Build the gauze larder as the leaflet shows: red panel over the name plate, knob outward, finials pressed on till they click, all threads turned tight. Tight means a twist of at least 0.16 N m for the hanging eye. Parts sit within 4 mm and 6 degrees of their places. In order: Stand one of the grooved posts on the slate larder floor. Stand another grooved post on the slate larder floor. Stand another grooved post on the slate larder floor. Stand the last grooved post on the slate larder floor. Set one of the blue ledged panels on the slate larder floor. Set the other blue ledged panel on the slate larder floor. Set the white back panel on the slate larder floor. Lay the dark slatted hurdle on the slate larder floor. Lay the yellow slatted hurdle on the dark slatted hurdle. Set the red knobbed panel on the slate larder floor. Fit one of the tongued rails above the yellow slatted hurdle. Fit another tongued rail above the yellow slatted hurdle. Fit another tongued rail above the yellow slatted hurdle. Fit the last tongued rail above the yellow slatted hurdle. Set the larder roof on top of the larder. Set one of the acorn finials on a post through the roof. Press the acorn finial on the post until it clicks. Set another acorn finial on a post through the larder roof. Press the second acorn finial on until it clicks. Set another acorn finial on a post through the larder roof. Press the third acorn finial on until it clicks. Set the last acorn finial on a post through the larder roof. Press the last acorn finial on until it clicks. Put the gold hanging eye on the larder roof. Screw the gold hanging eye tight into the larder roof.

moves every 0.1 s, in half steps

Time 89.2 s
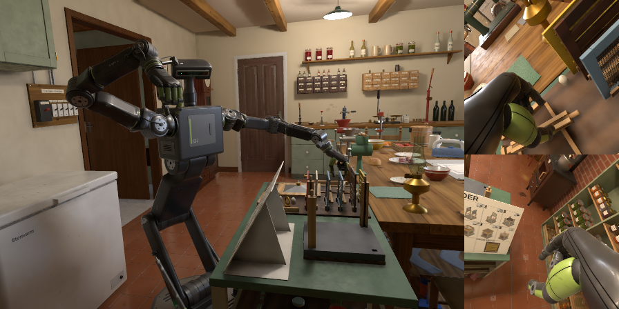C510 R452514501500600500572500431022t515521624i515572625m506543574r490540566l479539560e364495533 L635608639500600499410501545022t515479625i515428625m507457574r490459566l479461560e557545702

B499508494
L494494494
hold
hold
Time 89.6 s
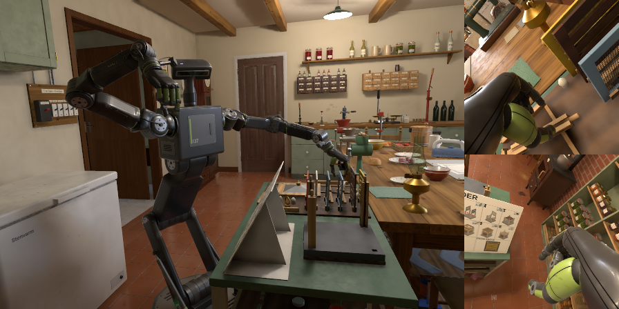C510 R450514500501600500572500430022t515521624i515572625m506543574r490540566l479539560e364495535 L634607638501600500411501545022t515479625i515428625m507457574r490459566l479461560e559545703

hold
hold
hold
hold
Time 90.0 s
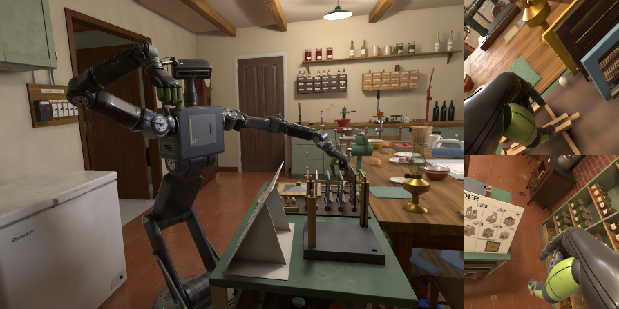C510 R452514502500600500572500430021t515521624i515572625m506543574r490540566l479539560e365494536 L635607639500600499411501545022t515479625i515428625m507457574r490459566l479461560e559545703

hold
L495518497
L492538498
L494544499
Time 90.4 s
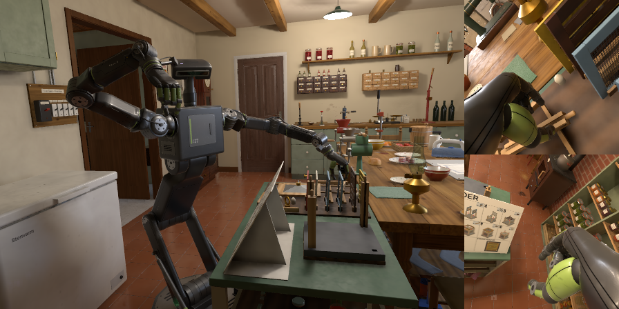C510 R451514501500600500572500430022t515521624i515572625m506543574r490540566l479539560e365494536 L634612638500600500411501545022t515479625i515428625m507457574r490459566l479461560e559546702

L496536500501500498500
L496520498
L496504498
hold
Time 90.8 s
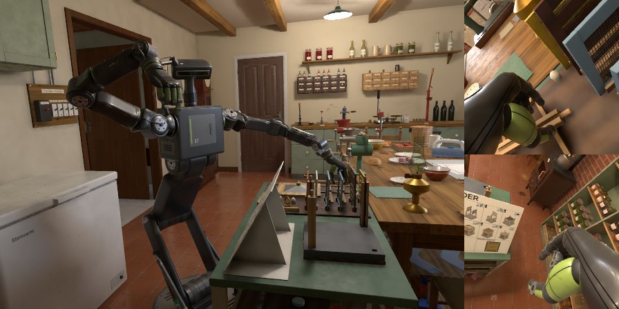C510 R451514501500600500572500430021t515521624i515572625m506543574r490540566l479539560e365494536 L634617638501600500411501545022t515479625i515428625m507457574r490459566l479461560e559548701

hold
hold
L499498502
L499510502
L500530500499500502500
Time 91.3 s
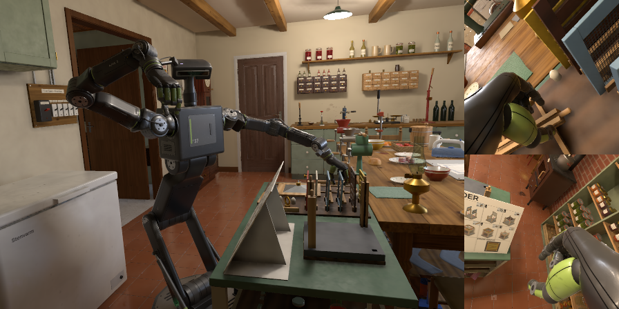C510 R451514501500600500572500430022t515521624i515572625m506543574r490540566l479539560e365494536 L634618638501600500411501545022t515479625i515428625m507457574r490459566l479461560e559548701

L498544499
L498544499
L500532500498500499500
hold
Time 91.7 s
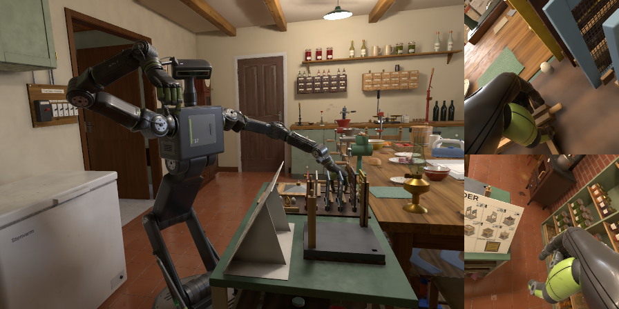C510 R451514501500600500572500430021t515521624i515572625m506543574r490540566l479539560e365494536 L634627638500600499411500545022t515479625i515428625m507457574r490459566l479461560e560553699

L497500501
hold
hold
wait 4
Lt500494500i500505500
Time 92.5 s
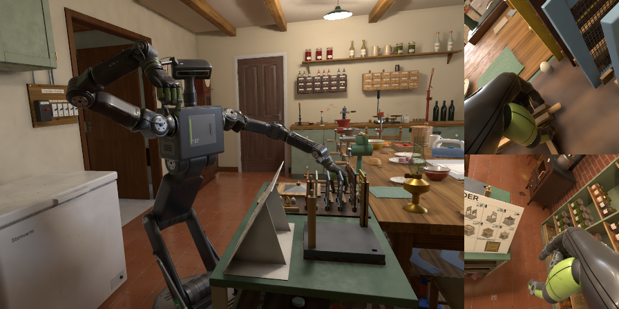C510 R451514501500600500572500430022t515521624i515572625m506543574r490540566l479539560e365494536 L634627638500600499411501545021t515479625i515428625m507457574r490459566l479461560e559553699

L499498502
Lt500494500i500505500
Lt500495500i500505500
Lt500495500i500505500
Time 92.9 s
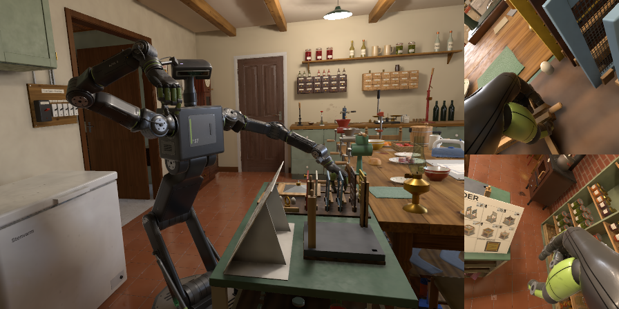C510 R451514501500600500572500430022t515521624i515572625m506543574r490540566l479539560e365494536 L634627638500600499411501545011t515471625i515434626m507457574r490459566l479461560e559553699

Lt500495500i500505500
Lt500498499i500503499
Lt501496498i501505498m500500498r500500498l500500498
Lm500500497r500500497
Lt501493499i501506499m500500497l500500497
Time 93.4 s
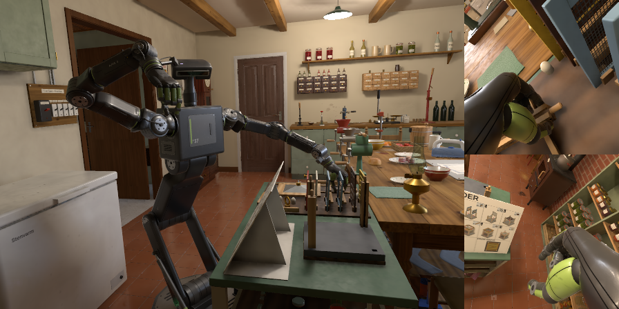C510 R451514501500600500572500430022t515521624i515572625m506543574r490540566l479539560e365494536 L634627638500600499411501545010t515471624i515436625m507457573r490459564l479461558e559553699

Lt500493499m500500497r500500497
hold
Lm500500498l500499498
L501482503
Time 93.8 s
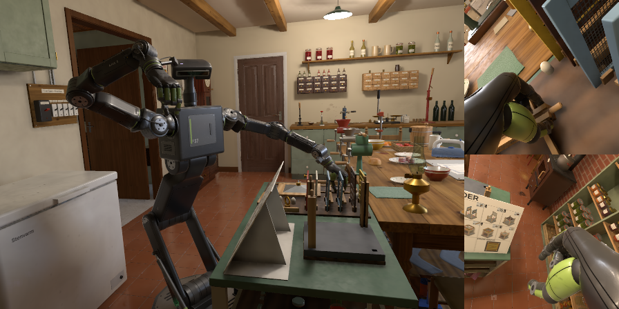C510 R451514501500600500572500430022t515521624i515572625m506543574r490540566l479539560e365494536 L634627638500600499411501545009t515470625i515436626m507456570r490459562l478461556e559553699

L502454508
L506424514500500500500
L508410520
L510406528
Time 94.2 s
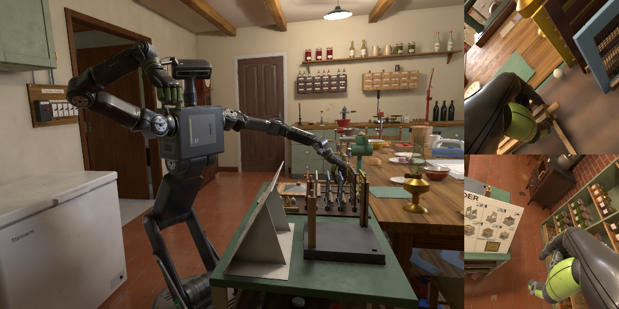C510 R451514501500600500572500430021t515521624i515572625m506543574r490540566l479539560e365494536 L635614640500600499411501545009t515470625i515436626m507456569r490459561l478460555e559547703

L514406537
L520412547
L526420554
L529424561
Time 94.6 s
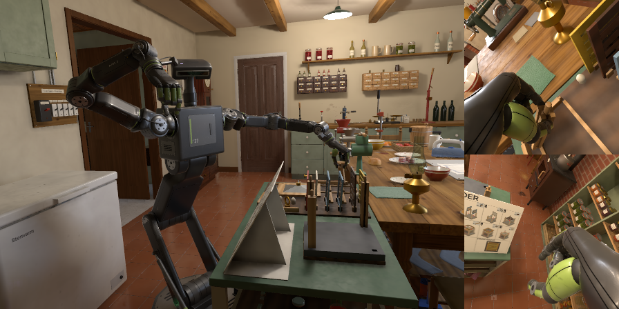C510 R451514501500600500572500430022t515521624i515572625m506543574r490540566l479539560e365494536 L640596650500600499411501545009t515470625i515436626m507456569r490459561l478460555e557540707

L532428564
L532432564
L530430563
L524418553
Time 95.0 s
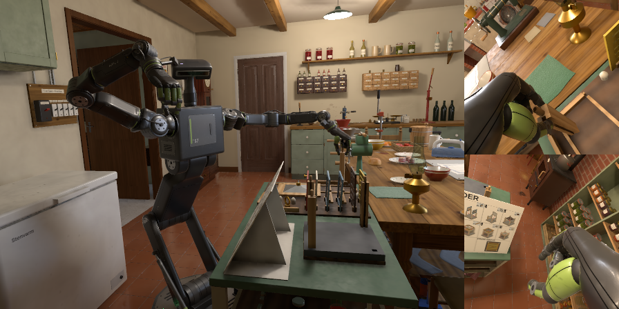C510 R451514502500600500572500430022t515521624i515572625m506543574r490540566l479539560e365494536 L646583662500600499411501545009t515470625i515436626m507456569r490459561l478460555e557537708

L515400535
L507384517
L501372507502500501500e523476465
L498372499e528468456
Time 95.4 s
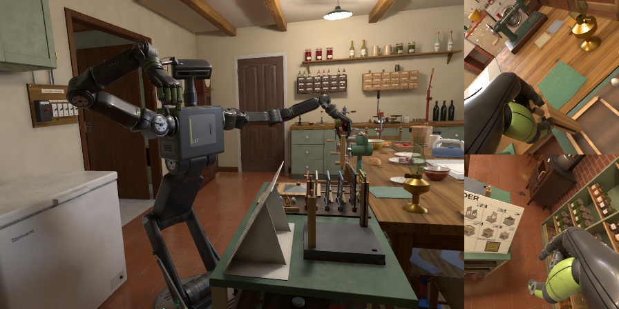C510 R451514502500600500572500430022t515521624i515572625m506543574r490540566l479539560e365494536 L649558669500600499411500545009t515470625i515436626m507456569r490459561l478460555e561534703

L498378499e525458448
L498398499
L496420498
L496450498
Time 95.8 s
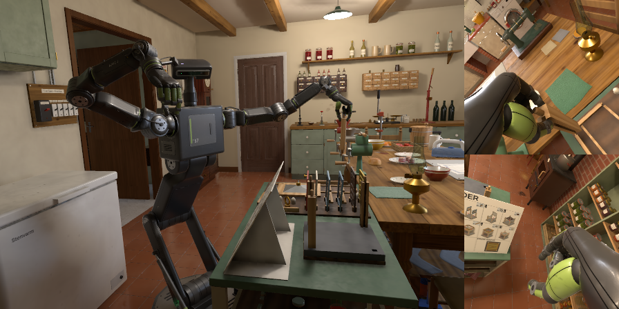C510 R451514501500600500572500430022t515521624i515572625m506543574r490540566l479539560e365494536 L649538669499600499411500545009t515470625i515436626m507456569r490459561l478460555e565525693

L497476501
hold
hold
hold
